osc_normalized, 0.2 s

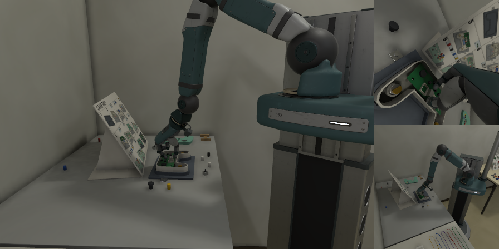R 115 -476 829, -37 -11 -92, 61 -78 -15, 13, tips 15 26 124, 15 65 126, 7 45 67. Base. Camera 745 254 1178, -69 -69 -23, -71 71 -1

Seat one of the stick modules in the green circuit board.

[-0.008, 0.006, 0.012, 0.000, 0.000, 0.000, 0.76, 0.000, 0.010, 0.000, 0.000, 0.000, 0.000, 0.000, -0.006, 0.020, 0.000, 0.000, 0.000]
